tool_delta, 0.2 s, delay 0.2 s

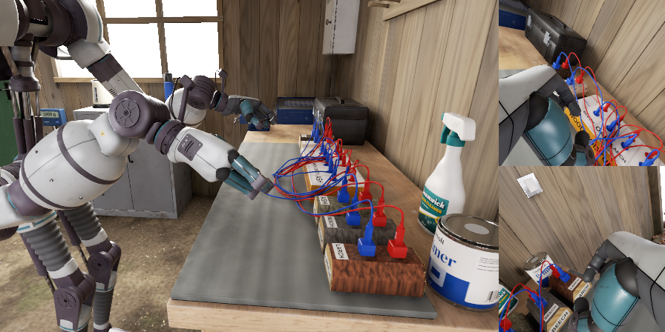R 25 206 494, 77 58 27, 34 0 -94, 15, tips 24 33 133, 26 83 135, 9 54 93. L 72 202 966, 71 57 -41, -50 0 -87, 15, tips 24 -33 133, 26 -83 135, 8 -55 93. Base. Camera 377, 0 33 94, 100 0 0

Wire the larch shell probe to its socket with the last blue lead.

R499500501500500500548t500460520i496540519m500500499 L499500501499500501501t500500500i500500500m500500500 B500500500
